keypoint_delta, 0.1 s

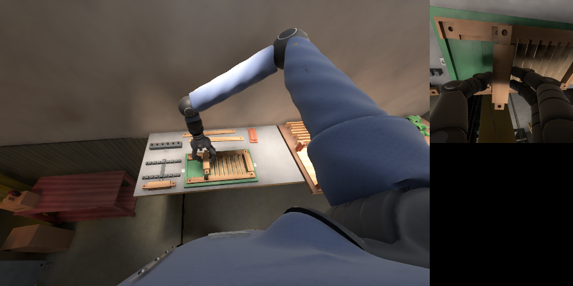R -56 735 472, 17 97 -15, 98 -15 11, 31, tips 0 -27 176, 15 27 178, -15 27 178. Base. Head -15 50. Camera 839, 0 78 63, 100 0 0

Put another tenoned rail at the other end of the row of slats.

R495505499515497500485502496t500524491i500481494m500480494 B500500500
